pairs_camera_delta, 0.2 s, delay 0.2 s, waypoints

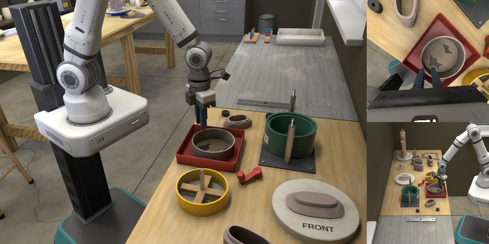R 59 -1 969, 7 86 50, 44 43 -79, 17. Base. Camera 594, -6 -86 -51

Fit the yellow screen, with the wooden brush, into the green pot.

position x=-15 y=+32 z=-40 rotation rx=+0.1 ry=-0.6 rz=+0.1 grip=+6
